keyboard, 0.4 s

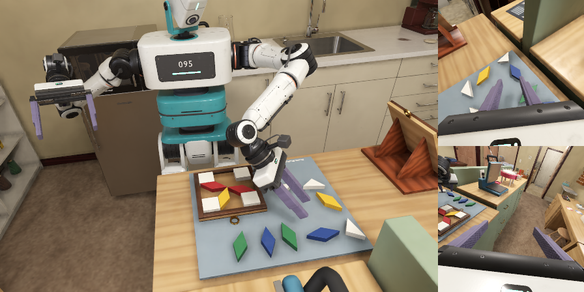R -444 399 691, 35 44 -83, -89 -11 -44, 128. L 189 576 538, 60 77 -21, -33 0 -94, 48. Base. Camera 669, -3 57 82, 100 6 0

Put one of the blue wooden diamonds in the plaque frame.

L> d49 f18 s32 q3 l1
